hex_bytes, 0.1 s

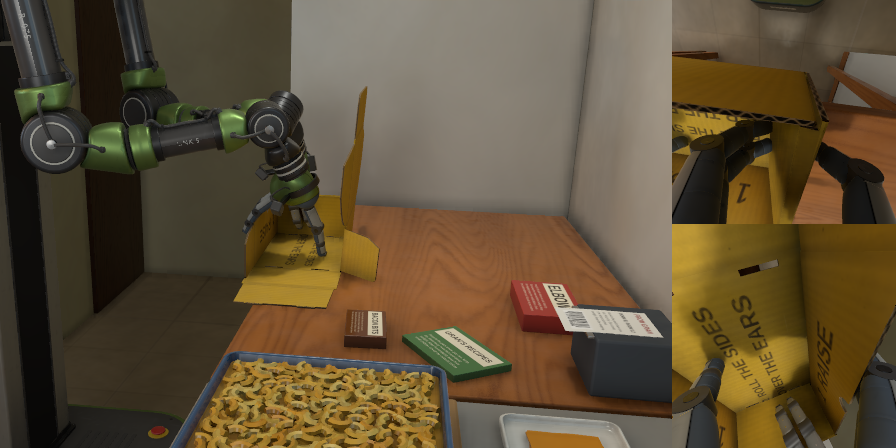R -85 381 1295, -17 91 38, -94 -26 20, 126, tips 0 -75 146, 12 73 147, -12 74 146. L -51 388 1437, 20 97 -11, 10 9 99, 22, tips 0 21 142, 12 -19 143, -12 -18 143. Base. Camera 419, 1 26 96, 100 -3 0

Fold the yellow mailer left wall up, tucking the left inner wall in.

8048007FE8008008001258008008008008008008008008007FD80A8077F27FD800F28800800800800800800800800800800800800
